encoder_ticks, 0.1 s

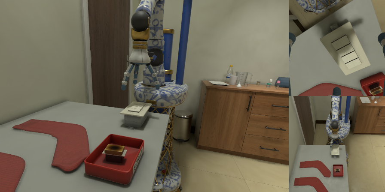R joints -6 3 -3 131 0 46 -31, 371 17 148, 0 0 -100, 83 56 0, 142, tips 0 -82 147, 71 41 147, -71 41 147. Torso joints 505. Base. Camera 947 236 264, -92 -30 -26, -32 94 4
1975,2083,2009,3542,2053,2567,1691,142,0,-82,147,71,41,147,-71,41,147,505,0,0,2048

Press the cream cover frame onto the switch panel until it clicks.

done
